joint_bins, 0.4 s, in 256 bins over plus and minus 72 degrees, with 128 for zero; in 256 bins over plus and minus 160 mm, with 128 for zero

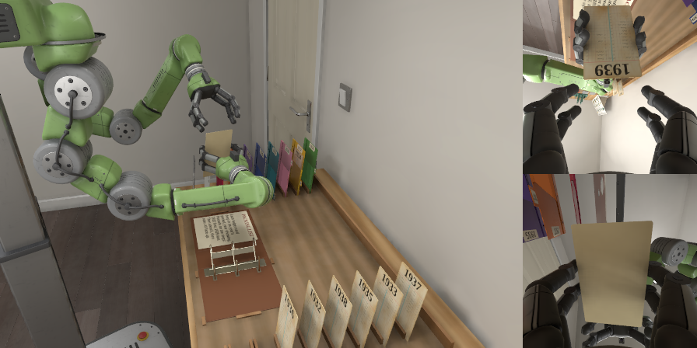R joints 25 -24 59 58 150 -142 -115, 433 -105 242, 9 99 5, -99 9 11, 74, tips 18 -48 147, 18 42 146, -18 42 147, -18 -43 147. L joints -23 3 57 85 165 148 -5, 433 -134 355, 2 -72 -69, 100 3 0, 90, tips 18 53 147, 18 -53 147, -18 -53 147, -18 52 147. Torso joints 797. Base. Camera -48 -1060 719, 50 73 -46, 82 -57 -1

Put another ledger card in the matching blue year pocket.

128 128 127 130 127 129 121 120 128 128 128 128 128 128 128 128 128 128 128 128 127 130 126 128 128 128 129 182 128 128 128 128 128 128 128 128 128 128 128 128 128 128 128 128
